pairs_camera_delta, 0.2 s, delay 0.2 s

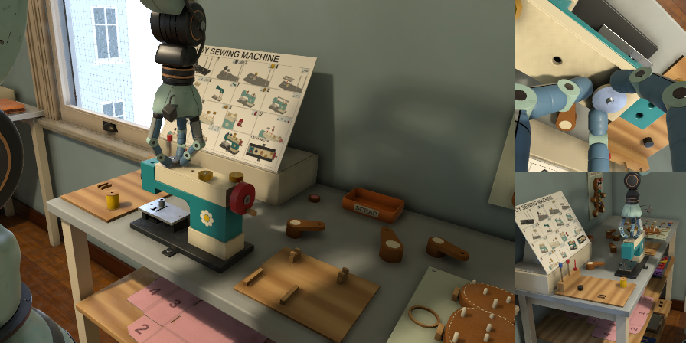R -158 -27 785, -9 92 39, -88 -26 41, 23, tips 0 -16 144, 19 7 145, -20 9 146. Base. Camera 435, 5 -93 -37

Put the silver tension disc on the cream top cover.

position x=+0 y=+1 z=+1 grip=-15 thumb thumb_x=+0 thumb_y=-1 thumb_z=+1 index index_x=-7 index_y=+0 index_z=-2 middle middle_x=+8 middle_y=-2 middle_z=-2 | base forward=+0 left=+0 turn_left=+0.0
